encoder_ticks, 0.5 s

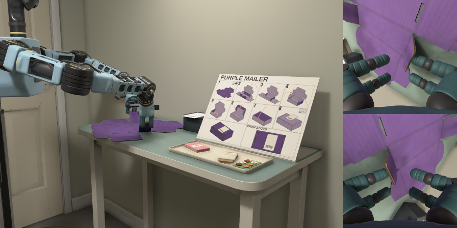R joints 71 37 -82 78 101 -54 -45, 578 -78 847, 16 59 -79, 20 77 61, 30, tips 19 -24 109, 19 23 109, -19 23 109, -19 -23 109. L joints 90 51 -111 86 122 -41 -52, 564 167 847, 22 -57 -79, -29 74 -61, 30, tips 19 24 109, 19 -23 109, -19 -23 109, -19 23 109. Torso joints 652. Base. Camera 345 -1423 1126, 24 95 -17, 97 -25 0
2852,2473,1118,2930,3203,1435,1532,30,19,-24,109,19,23,109,-19,23,109,-19,-23,109,3073,2628,785,3030,3439,1585,1453,30,19,24,109,19,-23,109,-19,-23,109,-19,23,109,652,0,0,2048

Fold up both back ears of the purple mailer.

2847,2400,1109,2923,3179,1487,1589,30,19,-23,109,19,23,109,-19,23,109,-19,-23,109,3055,2554,800,3032,3419,1645,1523,30,19,23,109,19,-23,109,-19,-23,109,-19,23,109,652,0,0,2048
